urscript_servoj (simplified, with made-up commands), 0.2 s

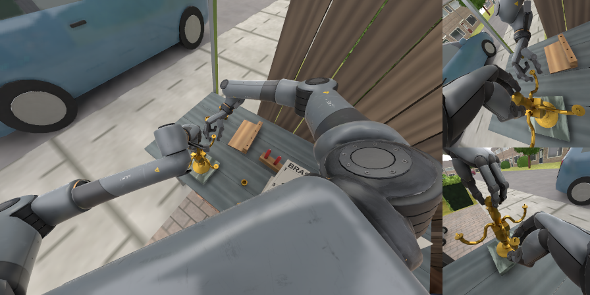R joints 57 50 -76 66 142 -72 -47, 498 -152 161, -65 27 -71, 38 92 0, 23, tips 17 27 124, 25 66 124, 6 67 124, -13 40 66. L joints 47 39 -75 125 20 -75 67, 447 -55 240, 0 0 -100, -88 47 0, 33, tips 17 -22 123, 26 -72 125, 6 -72 125, -13 -40 67. Torso joints 752. Base. Head -23 59. Camera 112 -26 751, 47 -20 -86, -39 -92 0
right: servoj([1.0001, 0.8689, -1.3197, 1.1470, 2.4774, -1.2489, -0.8277])
right: rq_move(194)
right: set_thumb([0.017, 0.027, 0.124])
right: set_index([0.025, 0.066, 0.124])
right: set_middle([0.006, 0.067, 0.124])
right: set_ring([-0.013, 0.040, 0.066])
left: servoj([0.8227, 0.6753, -1.3054, 2.1737, 0.3524, -1.3165, 1.1744])
left: rq_move(167)
left: set_thumb([0.017, -0.022, 0.123])
left: set_index([0.026, -0.072, 0.125])
left: set_middle([0.006, -0.072, 0.125])
left: set_ring([-0.013, -0.040, 0.067])
set_torso([0.752])
set_base([0.000, 0.000, 0.0000])
set_head([-0.4000, 1.0323])

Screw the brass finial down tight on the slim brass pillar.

right: servoj([1.0002, 0.8682, -1.3193, 1.1455, 2.4781, -1.2505, -0.8281])
right: rq_move(205)
right: set_thumb([0.017, 0.031, 0.124])
right: set_index([0.025, 0.064, 0.124])
right: set_middle([0.006, 0.064, 0.124])
right: set_ring([-0.013, 0.040, 0.067])
left: set_middle([0.006, -0.071, 0.125])
left: set_ring([-0.013, -0.040, 0.066])
set_base([0.000, 0.000, 0.0003])
